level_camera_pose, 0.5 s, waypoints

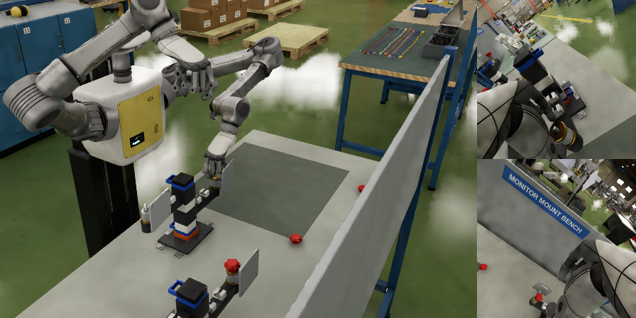R -101 405 1007, 0 100 -1, 86 0 -51, 22, tips 15 24 122, 17 78 123, 7 47 80, -11 43 71. L -72 800 1294, -1 100 0, 48 0 88, 23, tips 15 -24 122, 17 -78 123, 7 -47 80, -11 -44 71. Base. Camera 940, 1 50 87, 100 -1 0
R475601502500600499586500449022t500500500i500500500m500500500r500500500 L482700574499600500548500588023t500500500i500500500m500500500r500500500 B500500500

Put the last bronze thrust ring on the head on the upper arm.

R475601502500600500586500449022m500500499r500500499 L497677574499600500531500595024i500501500
